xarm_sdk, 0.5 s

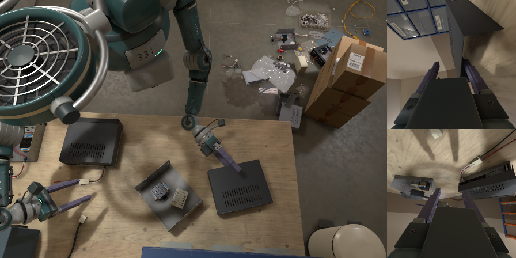R 221 -387 116, 1 71 -71, -100 2 0, 56. L 493 32 62, 99 1 -12, -12 7 -99, 62. Camera 582 -228 935, -31 27 -91, 67 74 -1
right.set_servo_cartesian([220.6, -387.5, 115.6, 179.9, 44.9, -91.1])
right.set_gripper_position(593)
left.set_servo_cartesian([492.6, 31.8, 61.9, -97.0, 3.9, -89.8])
left.set_gripper_position(663)

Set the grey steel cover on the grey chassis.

left.set_servo_cartesian([492.4, 31.7, 61.8, -97.1, 3.9, -89.8])
left.set_gripper_position(220)
